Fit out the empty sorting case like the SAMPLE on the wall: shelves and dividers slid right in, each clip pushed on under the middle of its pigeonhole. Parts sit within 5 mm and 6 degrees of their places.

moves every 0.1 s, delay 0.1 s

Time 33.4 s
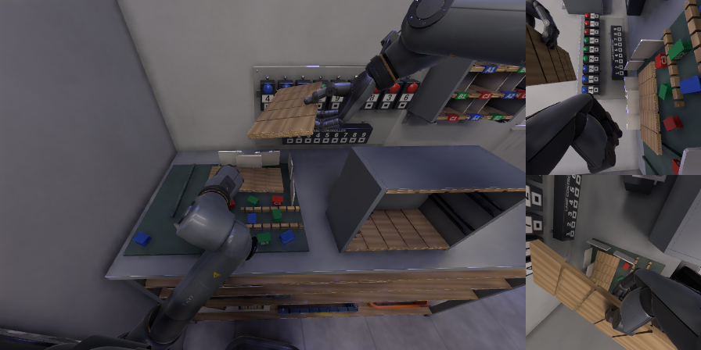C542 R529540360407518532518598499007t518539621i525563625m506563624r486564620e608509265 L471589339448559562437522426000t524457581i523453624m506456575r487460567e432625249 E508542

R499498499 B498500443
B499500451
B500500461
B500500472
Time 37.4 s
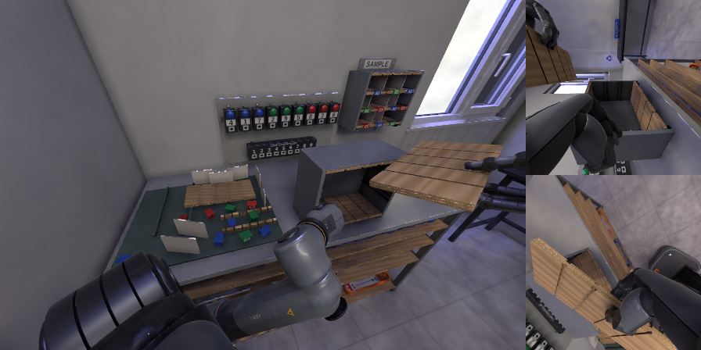C533 R600544318443518580515598489007t518539621i525562624m506563624r486563621e608512192 L540592335494559580405522476000t524457581i523453624m506456575r487460567e458628285 E544533

hold
Rm500494498
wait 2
R499510502500504503500
R499523504500509506500
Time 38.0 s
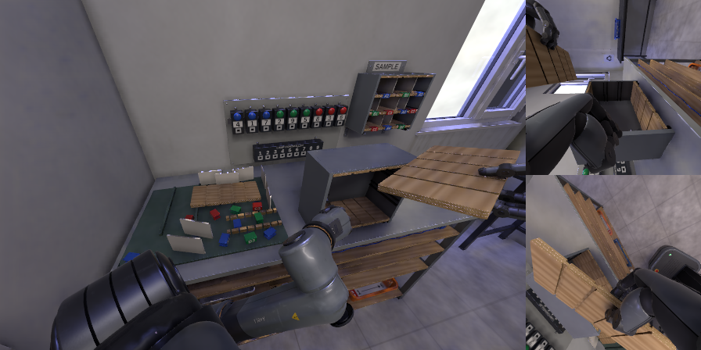C533 R601544316445518581514598489007t518539621i525562624m506563624r486563621e607512190 L542592334496559580405522478000t524457581i523453624m506456575r487460567e459628285 E545533

R498540507500513508500
R497552510501515510500
R496560510503514508500e504505509
R496562509506511505500e503504513
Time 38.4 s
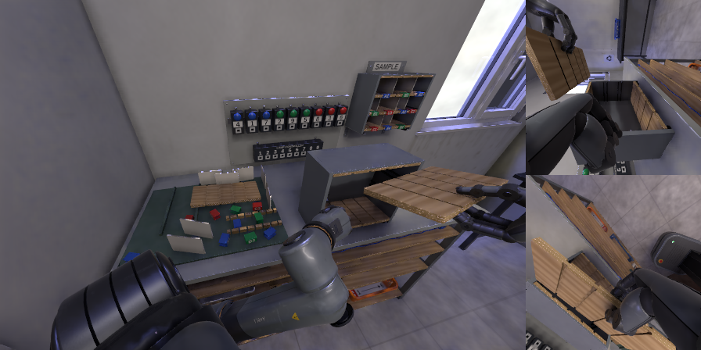C533 R601563320460511591499599487007t518539621i525562624m506563624r486562621e609515192 L542592334496559580405522478000t524457581i523453624m506456575r487460567e459628285 E545533

R495563506508507501500
R493564504509504499500
R489561499510504498500
R486559495510504497500e495499541
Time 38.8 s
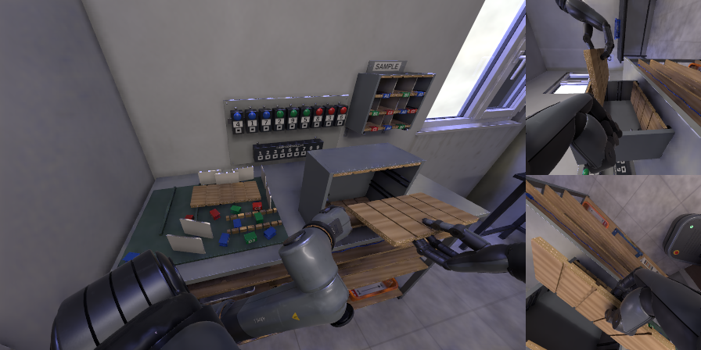C533 R599587323469501595496600497007t518539621i525562624m506563624r486562621e610518199 L542592334496559580405522478000t524457581i523453624m506456575r487460567e459628285 E545533

R485545501507503496500e495505541
R485532509504503497500
R488517513503502499500
R494505512
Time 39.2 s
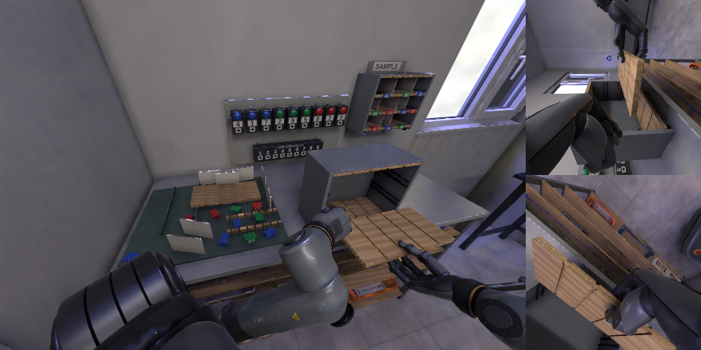C533 R593607324473492596500600508008t518539621i525562624m506563624r486562621e608519216 L542592334496559580405522478000t524457581i523453624m506456575r487460567e459628285 E545533

R497498507
hold
hold
hold
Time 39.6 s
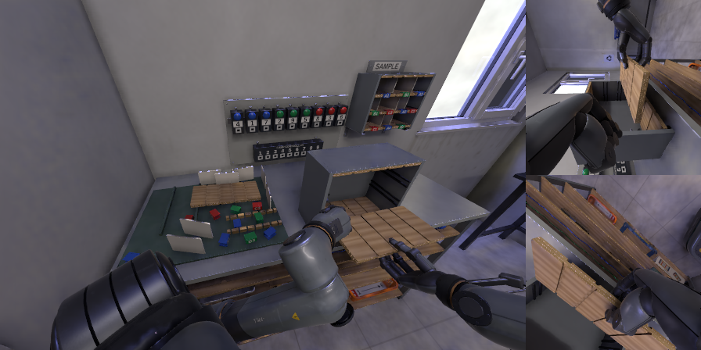C533 R591609327474491596500600509007t518539621i525563624m506563624r486562621e607519221 L542592334496559580405522478000t524457581i523453624m506456575r487460567e459628285 E545533

hold
R499499502
R499499503501499499500
R498499504502499499500
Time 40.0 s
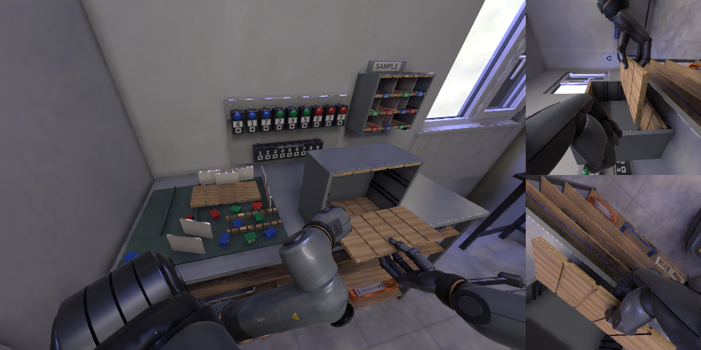C533 R591609328473491596500600509007t518539621i525563624m506563624r486562621e607519221 L542592334496559580405522478000t524457581i523453624m506456575r487460567e459628285 E545533

R498500505502499499500
R498499505
R498499505
R499499505
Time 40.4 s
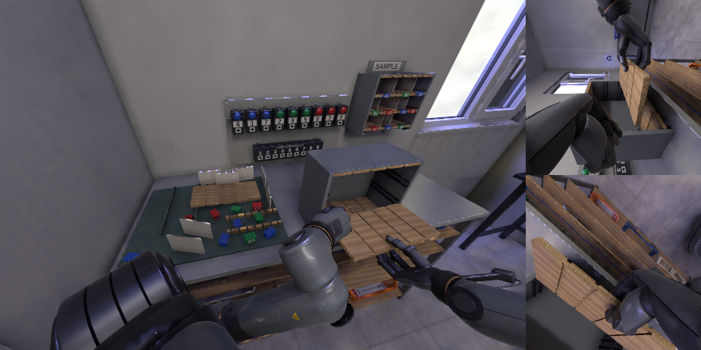C533 R590609330472490596501599511007t518539621i525563624m506563624r486562621e607521222 L542592334496559580405522478000t524457581i523453624m506456575r487460567e459628285 E545533

R499499505
R501499505
R502499505
R501499504501501499500
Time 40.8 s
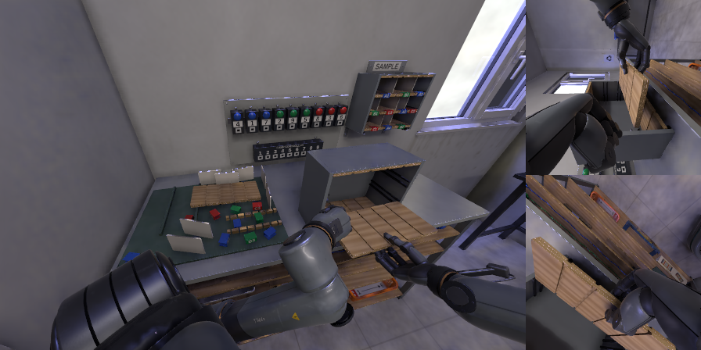C533 R591609332472490596501599511007t518539621i525562624m506563624r486562621e606521224 L542592334496559580405522478000t524457581i523453624m506456575r487460567e459628285 E545533

R499499504
R498499505501501500500
R497499505500502500500
R497499505500502500500
